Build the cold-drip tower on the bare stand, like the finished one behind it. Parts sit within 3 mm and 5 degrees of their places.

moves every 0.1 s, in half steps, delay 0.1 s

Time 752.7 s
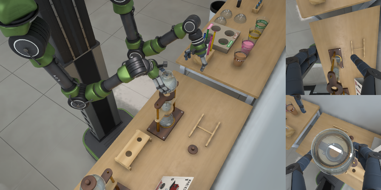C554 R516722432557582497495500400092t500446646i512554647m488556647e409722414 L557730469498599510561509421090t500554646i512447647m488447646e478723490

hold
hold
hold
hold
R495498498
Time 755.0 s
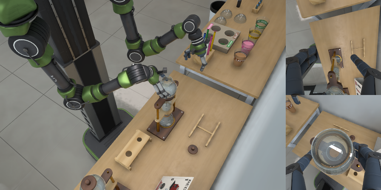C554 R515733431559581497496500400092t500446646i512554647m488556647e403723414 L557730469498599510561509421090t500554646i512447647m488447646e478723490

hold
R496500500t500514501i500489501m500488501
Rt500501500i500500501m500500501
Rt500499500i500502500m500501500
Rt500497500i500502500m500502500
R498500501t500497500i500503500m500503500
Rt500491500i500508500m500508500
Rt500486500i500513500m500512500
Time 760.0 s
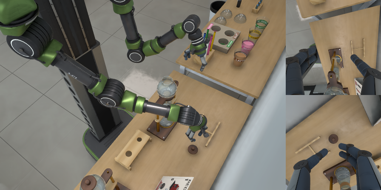C554 R552776383504599491411500454027t500477645i512521647m488521646e452699399 L556730469498599510561509421090t500554646i512447647m488447646e478723490

hold
R498502501 L497502499
R496512500e502510499 L496512500e502512499
R496526500e502528499 L496528500e502528499
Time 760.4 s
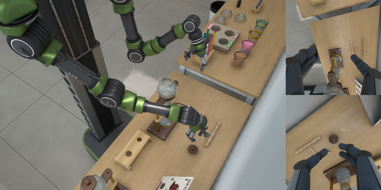C554 R553777383504599491411500454027t500477645i512521647m488521646e453699399 L557730469498599510561509421090t500554646i512447647m488447646e478723490

R496544500e502544499 L496546500e502544499
R497558499e505546497 L497558499e498552501
R498564501e508546498 L497562499e496554500
R498558501e505548497 L497558499e500554500
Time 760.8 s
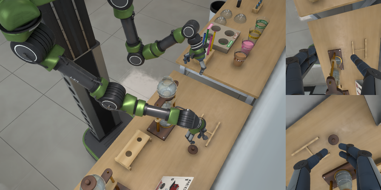C554 R552785383504599491411500454027t500477645i512521647m488521646e453705399 L556739469498599510561509421090t500554646i512447647m488447646e477729490

R497552499e504550498 L498554501e502554499
R497548499e502552499 L498550501e504552500
R496550500e502552499 L496548502e504552500
R496550500e502550499 L496550500e504552498
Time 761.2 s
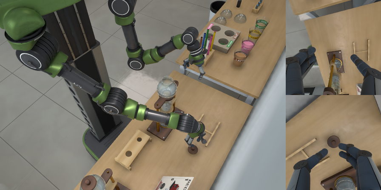C554 R553795383504599491411500454027t500477645i512521647m488521646e453714399 L557749469498599510561509421090t500554646i512447647m488447646e477739490

R496552500e502550499 L497550499e502552499
R497548499e502550499 L497548499e504552498
R498538501e498554501 L497538499e511552499
R498522501e498540501 L497522499e511536499
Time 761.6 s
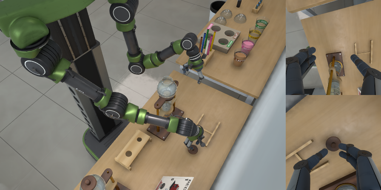C554 R552804383504599491411500454027t500477645i512521647m488521646e453723399 L556758469498599510561509421090t500554646i512447647m488447646e477748490

hold
hold
hold
hold
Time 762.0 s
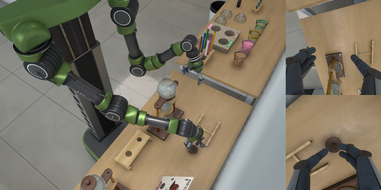C554 R552806383504599491411500454027t500477645i512521647m488521647e452728399 L557760468498599510561509421090t500554646i512447647m488447646e478753490

R497498499
hold
R497504499
R497514499
R498526496
R500534496t500501500i500498500m500499500
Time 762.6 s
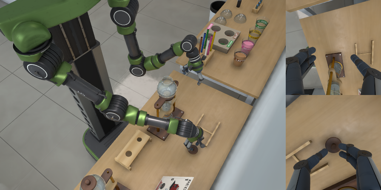C554 R552807383504599491411500454027t500477645i512521647m488521647e453728399 L557760468498599510561509421090t500554646i512447647m488447646e478753490

R498534496t500509500i500495500m500495500
R499524498t500507500
R497514499t500504500i500495500m500495500
Rt500503500i500495500m500495500
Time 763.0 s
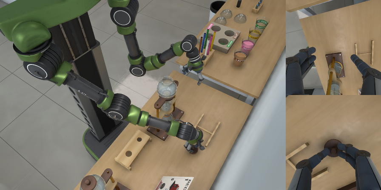C554 R553813383504599491411499454018t500483645i512518647m488518647e457724398 L557760468498599510561509421090t500554646i512447647m488447646e478753490

Rt500501500i500499500m500499500
R496498500t500507497i500495498m500495498
Rt500513494i500490496m500490496
Rt500510496i500493497m500492497
